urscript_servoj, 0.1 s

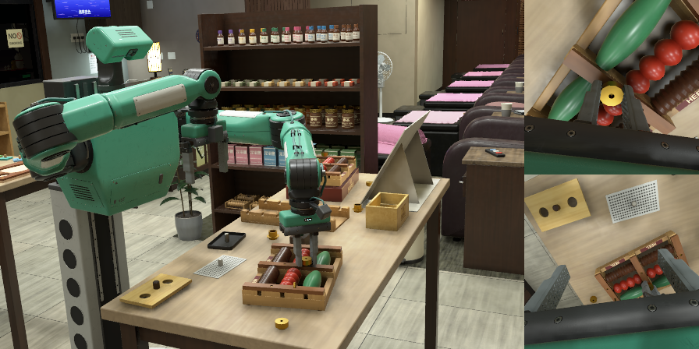R joints 110 35 -87 111 -69 98 -102, 489 -111 271, 0 0 -100, 0 100 0, 110. L joints 91 5 -97 60 94 -84 -165, 704 -27 62, 0 0 -100, -65 -76 0, 25. Torso joints 568. Base. Camera 1423 -1167 608, -57 78 -24, 81 58 -5
servoj([1.9222, 0.6109, -1.5146, 1.9366, -1.2097, 1.7041, -1.7829]) # right
rq_move(0) # right
servoj([1.5832, 0.0835, -1.6975, 1.0454, 1.6413, -1.4644, -2.8875]) # left
rq_move(197) # left
set_torso([0.568])
set_base([0.000, 0.000, 0.0000])

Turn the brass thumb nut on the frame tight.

servoj([1.9168, 0.6123, -1.5181, 1.9415, -1.2159, 1.6987, -1.7814]) # right
servoj([1.5851, 0.0822, -1.7133, 1.0457, 1.6513, -1.4532, -2.6082]) # left
rq_move(174) # left
set_torso([0.572])
set_base([0.000, 0.000, -0.0001])
